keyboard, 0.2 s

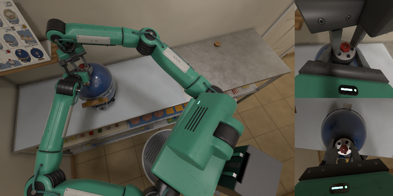R -357 589 461, 0 100 0, 82 0 57, 41. L -356 621 458, -6 51 86, 100 1 7, 73. Base. Camera 940, -1 91 41, 100 1 0

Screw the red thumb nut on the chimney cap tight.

R> e6 L> x10
